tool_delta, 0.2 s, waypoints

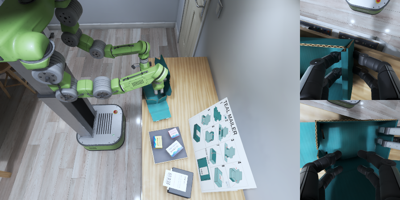R 39 909 635, -1 95 30, -25 -30 92, 32, tips 18 -24 146, 18 24 147, -18 24 147, -18 -24 146. L -36 994 775, 5 97 -22, -25 22 94, 4, tips 18 11 144, 18 -9 142, -18 -9 143, -18 11 143. Base. Camera 1867, 0 86 51, 100 1 0

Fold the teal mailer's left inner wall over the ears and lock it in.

R494514502487497500500t500500500i500499500m500500500 L500501502500500500496t500483491i500526485m500525485r500473485 B500500500
